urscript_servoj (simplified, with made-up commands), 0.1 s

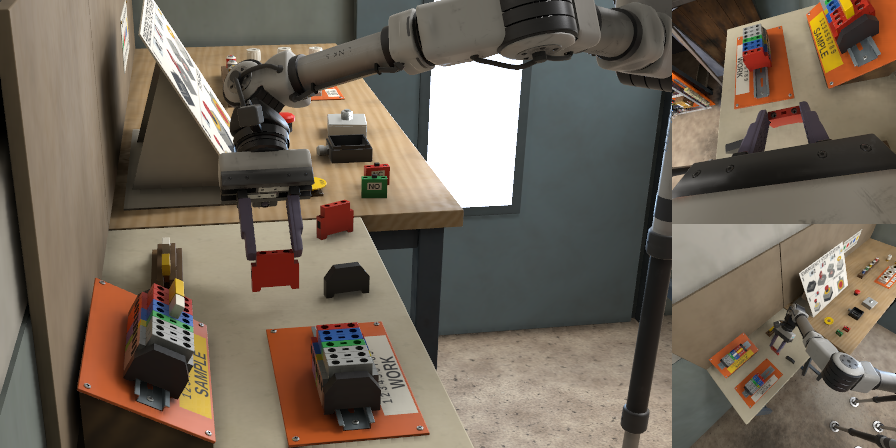R joints -48 108 115 84 108 99 -129, 795 275 78, -8 76 -65, 99 10 0, 43. Torso joints 685. Base. Camera 811 1336 539, -8 -92 -38, -100 8 1
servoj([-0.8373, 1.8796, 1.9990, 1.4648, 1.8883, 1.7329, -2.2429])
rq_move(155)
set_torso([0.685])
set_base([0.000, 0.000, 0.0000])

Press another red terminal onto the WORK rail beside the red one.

servoj([-0.9773, 1.9108, 2.0095, 1.5455, 1.9209, 1.6579, -2.1952])
rq_move(180)
